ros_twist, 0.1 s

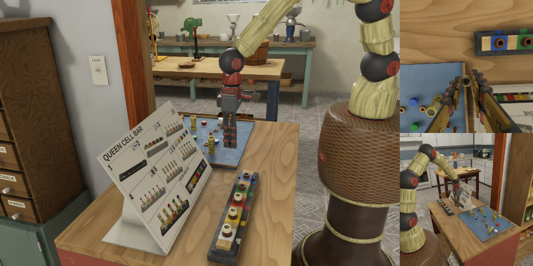R 607 140 123, 0 -1 -100, 36 93 -1, 19. Base. Camera 750 1093 595, -3 -91 -42, -100 5 -4

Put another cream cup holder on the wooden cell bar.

twist: {linear: {x: -0.016, y: 0.232, z: 0.004}, angular: {x: 0.00, y: 0.00, z: 0.00}}
gripper: {position: 0.010}
cmd_vel: {linear: {x: 0.000, y: 0.000}, angular: {z: 0.00}}
